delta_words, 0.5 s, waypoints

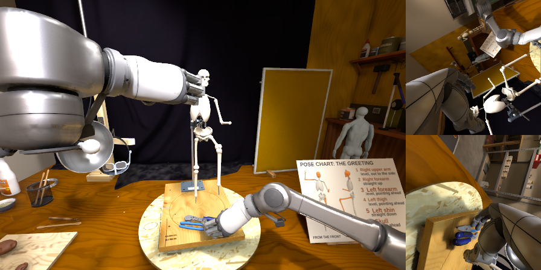R 51 443 478, -40 55 73, -75 26 -61, 56, tips 13 15 134, 25 87 135, 7 87 135, -11 88 131. L -66 18 395, 3 18 98, -100 1 2, 74, tips 11 -6 134, 25 -95 136, 7 -97 136, -12 -96 132. Base. Head 0 15. Camera 542, 0 26 96, 100 0 0

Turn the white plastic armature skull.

R right 2 up 15 away 6 tipnear 8 ccw 4 tipleft 1 open 1t500500500i500500500m500500500r500500500 L down 1 tipaway 0 open 1t500500500i500500500m500500500r500500500 B500500500 E499502
